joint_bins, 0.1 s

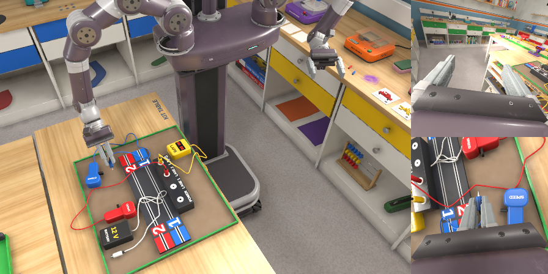R joints 92 55 48 68 73 40 24, 181 -523 89, 61 6 -79, -7 -99 -13, 12. L joints 78 77 2 129 -102 -80 152, 305 305 271, 88 -46 -7, -46 -89 -2, 94. Torso joints 847. Base. Camera 1043 -536 1034, -62 29 -73, 44 90 -2

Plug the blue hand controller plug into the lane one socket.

119 127 118 133 100 129 147 1 128 128 128 128 128 128 128 255 128 128 128 128
